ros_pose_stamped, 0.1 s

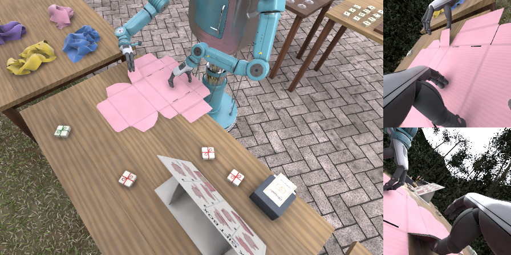R 517 -149 845, 31 64 -71, 30 64 71, 64, tips 15 7 124, 21 86 125, 4 85 125. L 346 49 800, -7 4 -100, -90 43 8, 83, tips 15 2 124, 21 -96 125, 4 -96 124. Base. Camera 900 717 1669, -39 -39 -83, -75 65 4
right_pose: {position: {x: 0.5173, y: -0.1486, z: 0.8448}, orientation: {x: 0.203, y: 0.901, z: 0.373, w: 0.087}}
right_gripper: {position: 0.0640}
right_thumb: {thumb_x: 0.0148, thumb_y: 0.0065, thumb_z: 0.1238}
right_index: {index_x: 0.0209, index_y: 0.0858, index_z: 0.1254}
right_middle: {middle_x: 0.0043, middle_y: 0.0853, middle_z: 0.1252}
left_pose: {position: {x: 0.3459, y: 0.0489, z: 0.8005}, orientation: {x: 0.531, y: -0.847, z: -0.035, w: 0.019}}
left_gripper: {position: 0.0826}
left_thumb: {thumb_x: 0.0148, thumb_y: 0.0020, thumb_z: 0.1241}
left_index: {index_x: 0.0211, index_y: -0.0958, index_z: 0.1254}
left_middle: {middle_x: 0.0040, middle_y: -0.0955, middle_z: 0.1244}
base: {forward: 0.0000, left: 0.0000, turn_left: 0.000}

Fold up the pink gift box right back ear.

right_pose: {position: {x: 0.5165, y: -0.1218, z: 0.8628}, orientation: {x: 0.203, y: 0.901, z: 0.374, w: 0.086}}
right_gripper: {position: 0.0622}
right_thumb: {thumb_x: 0.0151, thumb_y: 0.0078, thumb_z: 0.1237}
right_index: {index_x: 0.0210, index_y: 0.0860, index_z: 0.1254}
right_middle: {middle_x: 0.0043, middle_y: 0.0852, middle_z: 0.1251}
left_pose: {position: {x: 0.3435, y: 0.0502, z: 0.7951}, orientation: {x: 0.531, y: -0.846, z: -0.040, w: 0.023}}
left_gripper: {position: 0.0830}
left_thumb: {thumb_x: 0.0151, thumb_y: 0.0013, thumb_z: 0.1244}
left_index: {index_x: 0.0214, index_y: -0.0967, index_z: 0.1256}
left_middle: {middle_x: 0.0046, middle_y: -0.0955, middle_z: 0.1250}
